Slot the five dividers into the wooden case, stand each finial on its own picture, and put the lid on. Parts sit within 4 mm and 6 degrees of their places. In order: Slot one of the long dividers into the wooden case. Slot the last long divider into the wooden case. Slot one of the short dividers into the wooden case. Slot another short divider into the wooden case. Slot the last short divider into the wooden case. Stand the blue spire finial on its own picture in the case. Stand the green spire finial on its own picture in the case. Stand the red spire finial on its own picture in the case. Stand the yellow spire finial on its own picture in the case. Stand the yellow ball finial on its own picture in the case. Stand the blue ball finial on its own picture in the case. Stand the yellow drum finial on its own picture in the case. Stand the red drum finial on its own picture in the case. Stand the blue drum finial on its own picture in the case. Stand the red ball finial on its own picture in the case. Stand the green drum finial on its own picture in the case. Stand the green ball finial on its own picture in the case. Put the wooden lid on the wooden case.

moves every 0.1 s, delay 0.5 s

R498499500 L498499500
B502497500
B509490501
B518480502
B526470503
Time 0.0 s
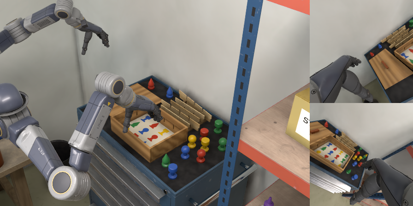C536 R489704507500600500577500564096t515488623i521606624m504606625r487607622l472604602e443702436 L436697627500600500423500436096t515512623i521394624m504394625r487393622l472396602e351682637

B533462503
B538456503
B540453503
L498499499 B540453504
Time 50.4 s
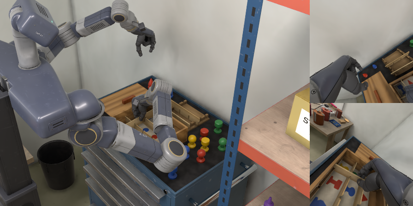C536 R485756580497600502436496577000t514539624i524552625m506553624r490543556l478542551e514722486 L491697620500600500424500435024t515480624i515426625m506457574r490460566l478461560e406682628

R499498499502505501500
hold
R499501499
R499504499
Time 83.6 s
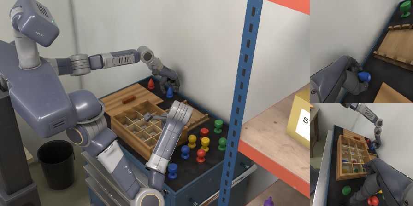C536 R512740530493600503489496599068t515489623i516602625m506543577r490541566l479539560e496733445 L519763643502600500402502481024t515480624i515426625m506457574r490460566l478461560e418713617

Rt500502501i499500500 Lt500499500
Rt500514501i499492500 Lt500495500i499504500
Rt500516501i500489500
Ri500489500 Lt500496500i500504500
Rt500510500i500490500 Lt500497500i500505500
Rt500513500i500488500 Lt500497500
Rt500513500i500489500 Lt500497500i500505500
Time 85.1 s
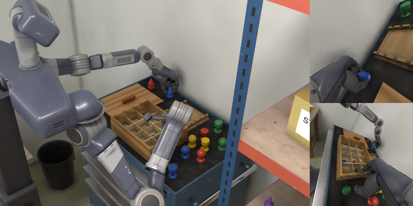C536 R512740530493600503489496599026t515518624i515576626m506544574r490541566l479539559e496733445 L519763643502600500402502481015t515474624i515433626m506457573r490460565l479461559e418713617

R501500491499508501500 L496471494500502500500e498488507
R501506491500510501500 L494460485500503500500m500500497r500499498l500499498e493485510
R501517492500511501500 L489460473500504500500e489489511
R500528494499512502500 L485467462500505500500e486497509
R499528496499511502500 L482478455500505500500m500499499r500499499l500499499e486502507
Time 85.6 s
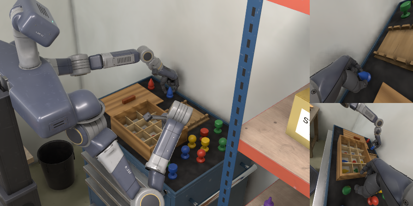C536 R512740530493600503490496599023t515519624i515573625m506543574r490540566l479539560e496733445 L519763643502600500402502481014t515474624i515433625m507456569r490460561l479461555e417713617

R499521498499507500500 L481488451500504501500e487504505
R499512500499503499500 L481495449499503501500e490506502
R499506500500501500500 L481498448499503500500e492508500
L481499448499504500500e495508499
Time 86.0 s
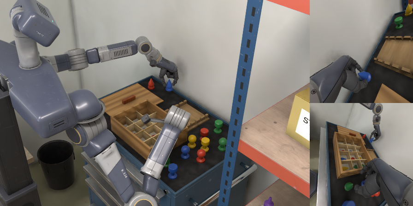C536 R513741527492600503502497600024t515520624i516573625m506543574r490540566l479539560e490737442 L518750639502600500401502485014t515474624i515433625m507456566r490460559l479460553e414708621

L481500448500504500500e498507498
R499499500 L481500448500503501500e502506497
L481499448499503501500e505506496
L481500448500504500500e507505495
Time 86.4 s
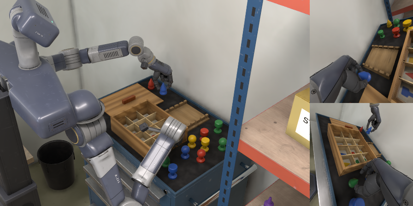C536 R513753525491600503515498599024t515520624i516573625m506543575r490540566l479539560e481743443 L510742616502600501400502491014t515474624i515433625m507456565r490459558l478459552e407710623

L481500449500503500500e510504493
L480502449500503500500e512505492
L481505449500503500500e515506490
L483510454499503500500e514507489
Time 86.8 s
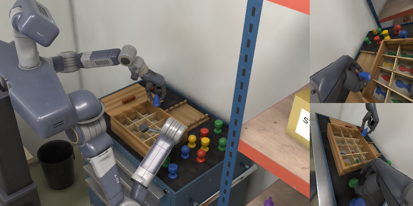C536 R513753525490599503516498599024t515520624i516573625m506543575r490540566l479539560e480743443 L502742594502600501400502496014t515474624i515433625m507456565r490459558l478459552e405713623

L486513463499504501500
L490514475500504501500
L494514487500503500500
L496510495
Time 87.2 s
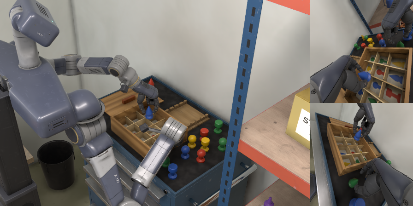C536 R513753525490599503516498599024t515520624i516573625m506543575r490540566l479539560e481743443 L494742571502600501400502501014t515474624i515433625m507456565r490459558l478459552e409715620

L498505499
hold
hold
hold
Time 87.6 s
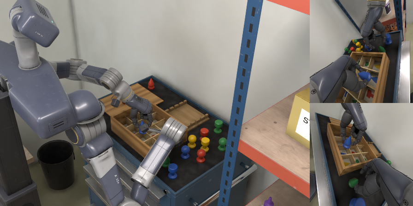C536 R513753525490599503516498599024t515520624i516573625m506543575r490540566l479539560e481743443 L489747556502600500400502506014t515474624i515433625m507456565r490459558l478459552e414718616

R499506500 L498506500
R499513500 L497514500
R499518500 L497519500
R499520500 L498520500
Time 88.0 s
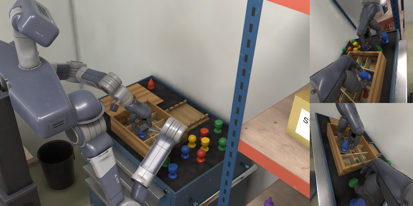C536 R513753525490599503516498599024t515520624i516573625m506543575r490540566l479539560e481743443 L488751553502600500400502507014t515474624i515433625m507456565r490459558l478459552e413720615

R499516500 L499517501
R499510500 L499511500e497503500
R499505500 L499506499
R499502500
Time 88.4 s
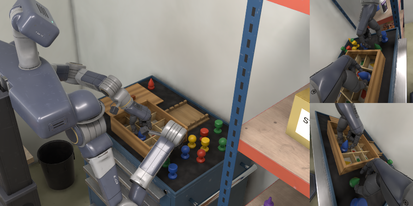C536 R513757525490599503516498599024t515520624i516573625m506543575r490540566l479539560e479745443 L488755553502600500400502508014t515474624i515433625m507456565r490459558l478459552e412722615

L498501500t501494498i501505499r499499500
Lt501495499m500500501l501500501
Lt501496499i501504499m500500502r500500501
Lr500500502l500501502
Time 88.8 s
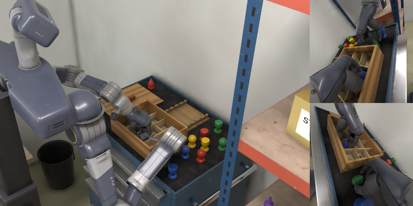C536 R513763525490599503516498599024t515520624i516573625m506543575r490540566l479539560e474748445 L488761553502600500400502507014t515474624i515433625m507456565r490459558l478459552e410726614

Lt501495499i501506499l500501501
Lt501494499
Li501507499r500500499
Lt501493498i501508498m500500499l500499499
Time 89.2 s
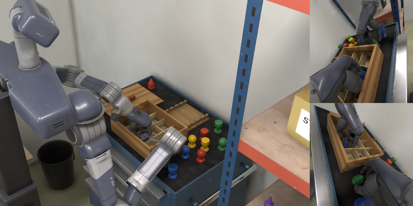C536 R514764525490599503516498599024t515520624i516573625m506543575r490540566l479539560e473748445 L488762553502600500400502507014t515473624i515433625m507456565r490458558l479459553e409726614

Lr500500498
R498499500
Lm500500499l501500499
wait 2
Rt500504500i500496500 Lt500497499i500504499
Lt500501500i500501500l500500501
Rt500504500 Lt500502500i500499500
Rt500504500i500496500
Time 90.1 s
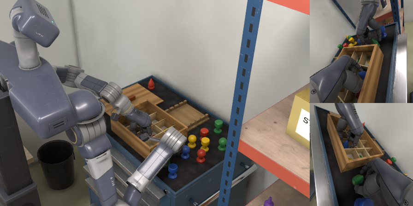C536 R513764525490599503516498599024t515520624i516573625m506543575r490540566l479539560e473748445 L488762553502600500400502507014t515473624i516433625m507456565r490458558l478459552e410726614

Li500499500
Rt499503500i499496500
Rt500499500i499500500
Rt500504499i500496499m500500499r500500499l500500499
Rt501506498i501494498m500500497r500500497l501500497
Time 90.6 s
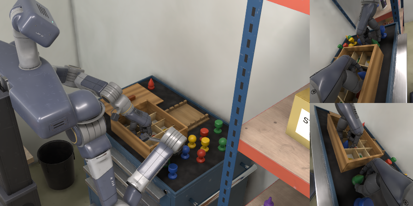C536 R513764525490599503516498599018t515523624i516570625m506543574r490540566l479539560e473748445 L488762553501600500400502507015t515474624i515432625m507456565r490458558l478459553e410726614

Lt501502500i501500500
Rt501506499i501494499m500500497r500500497l501500497 L498499499
Rt500506499m500500497r500500497l500500497 L498498499t501503500
Rm500500497 L498497499
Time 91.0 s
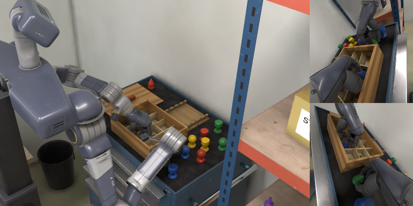C536 R513764525490599503516498599016t515525624i515568625m506543574r490540566l479539560e473748445 L488762553501600500400501507015t515473624i515431625m507456565r490458558l478459553e410726614

Rm500500497r500500497l500500498 L498495499
R498495500 L498490499
R498486500m500500497r500501498l500501498 L498482499
R498473500 L498476501i499500500
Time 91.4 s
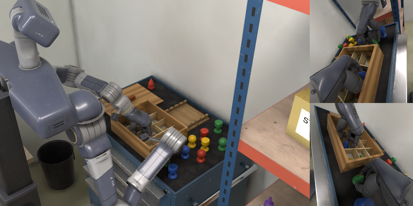C536 R513764525490599503516498599014t515526624i515567625m506544571r490540563l479539557e473748445 L488762554501600500400501507015t515474624i516431625m507456565r490458558l478459553e410726614

R499459500e531480494 L499474505m500500502r500500501
R497454504500499500500m500501498r499501499l500501499e538475496 L501478518500499500500t499500501m500501505r500502503l501502503
R492457511500498500500e538476502 L503484535m500500506r500503504
R486469523e535481511 L503489548500498501500m500500506r500502504l500501502
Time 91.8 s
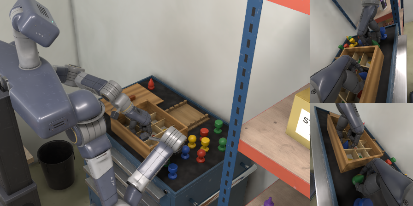C536 R513762526490599503516498599014t515526624i516567625m506544568r491540559l479539554e474748445 L488759553501600500400501507017t515475624i516431625m507456565r490458558l478459553e410725614

R480484536500499500500 L503494554m500500502r500500502l500500502
R476496544500498500500 L503497556i500499500m499500502r500500502l500501502e474494513
R474502546 L503498556500499500500m499500502r500500502l501501502e476493511
R474504546501499500500 L504499556r500500502l500500502e480494508
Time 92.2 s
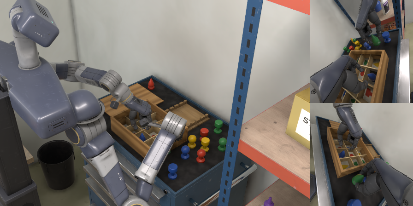C536 R513745527491600503515498599014t515526624i516567625m506544565r490541558l478541552e485740443 L489749558502600500400502507018t515476624i515431625m507456568r490459560l479460555e411720616

R474504546501499500500 L504500555501499500500
R474505546 L503500555501499500500m500500501r500499501
R474505546500499500500 L504499555500498500500r500499501l501500501
R474505546500498500500e511491543 L504499555
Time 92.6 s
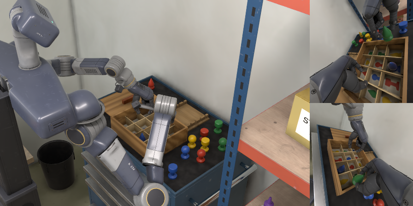C536 R504739542490600502512499599014t515526624i516567625m506545564r490541558l478541552e499734451 L490747582501600500400501505018t515476625i515430625m506456572r490461563l478461557e400717622

R474505546e508490543 L504499554500499501500r500500501
R477508541501499499500 L504499555
R481512532 L504500554501499500500
R487514520501499500500 L504501554
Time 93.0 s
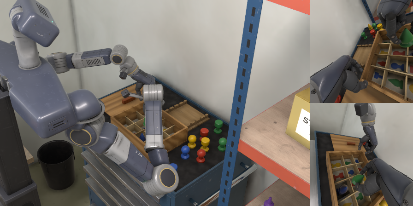C536 R493742563490599502511499599014t515526624i516567625m506545564r490541558l478541552e506732468 L492747606500600500400500503018t515476625i515430625m506456574r490460565l478461559e393715625

R493513509 L504502553501499500500e516488501
R498509502t501506499r500501500 L504504549501498500500e520486501
R500505500 L504507542
L502510532500499500500
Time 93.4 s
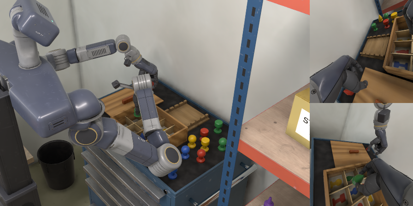C536 R483745582491600502509499600014t515526624i516567625m506545564r490541558l478541552e509729487 L494747631499600499400499502018t515476625i515430625m506456574r490460566l479461560e393712627

L500511519500499501500
L500508508
L499504502501499500500
L499501499
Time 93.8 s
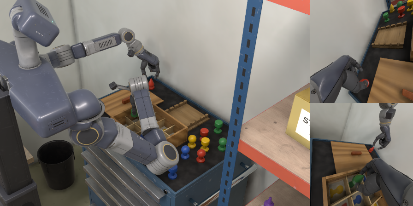C536 R480750586490600502508498600014t515526624i516567625m506545564r490542557l478541552e507730491 L496748654499600500400499500018t515476625i515430625m506456574r490460566l479461560e398708627

hold
hold
hold
hold
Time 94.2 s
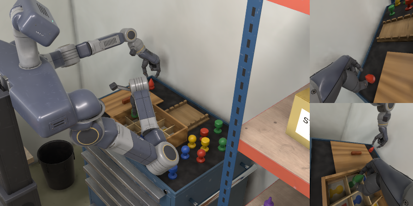C536 R480750586490600503508498600014t515526624i516567625m506545564r490542558l478541552e507731491 L496753662498600499400498499018t515476625i515430625m506456574r490460566l479461560e404706626

hold
R500500498 L500499498
hold
R500500498
L499499498
hold
R499500499 L499500498t500504500i499497500
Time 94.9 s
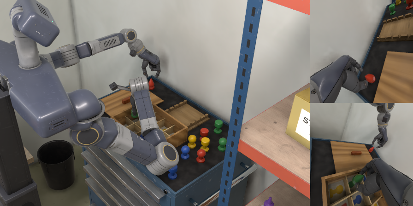C536 R480750586490600503508498600014t515526624i516567625m506545564r490542558l478541552e507731491 L496753662498600500400498498018t515476625i515430625m506456574r490460566l479461560e404707626

R500506498 L499506498
R501514498 L499513498i500497500
R501520498 L500518499i500499500
R499521498 L500519498
R499517499 L499516498
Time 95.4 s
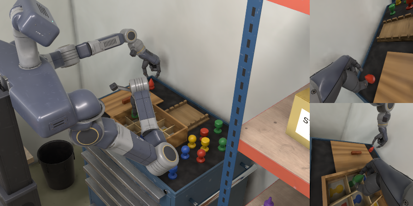C536 R480751586490600503508498600014t515526624i516567625m506545564r490542558l478541552e507731490 L496753661498600500400498498018t515476625i515430625m506456574r490460566l479461560e404707625

R500512499e498502496 L499510499
R500506499e501500498 L499505499
R500502499
hold
